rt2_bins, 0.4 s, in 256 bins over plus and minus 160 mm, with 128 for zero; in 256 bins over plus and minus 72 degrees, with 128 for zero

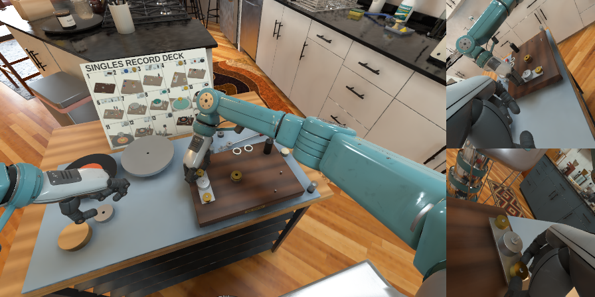R 485 -57 60, -1 1 -100, -63 78 1, 11, tips 17 27 106, 18 64 107, 7 43 74. L 387 152 174, 1 0 -100, -42 91 0, 19, tips 17 -23 106, 17 -70 108, 6 -44 74. Base. Head -18 49. Camera 143 -23 561, 63 -20 -75, -30 -95 0

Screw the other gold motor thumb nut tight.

0 129 126 127 127 128 60 255 129 135 125 129 121 126 128 128 125 128 128 128 128 128 128 205 128 128 128 128 128 128 128 128 128 128 128 128 128 128
